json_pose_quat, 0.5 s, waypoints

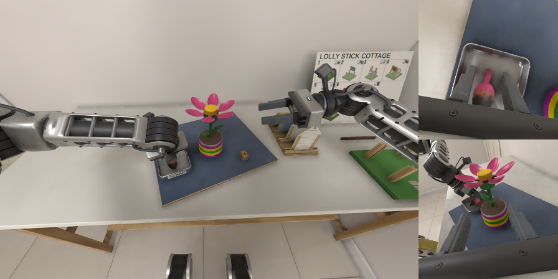R 455 -159 191, 12 96 -27, 99 -12 0, 57. L 435 141 38, 45 21 -87, 42 -91 0, 40. Base. Head 0 45. Camera 121 0 421, 70 0 -71, 0 -100 0
{"right": {"position": [0.455, -0.159, 0.191], "rotation": [0.401, -0.597, -0.527, -0.453], "gripper": 0.057}, "left": {"position": [0.435, 0.141, 0.038], "rotation": [0.055, -0.943, -0.210, -0.250], "gripper": 0.040}, "base": [0.000, 0.000, 0.000], "head": [-0.004, 0.789]}

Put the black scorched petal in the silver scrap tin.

{"left": {"position": [0.424, 0.141, 0.072]}}
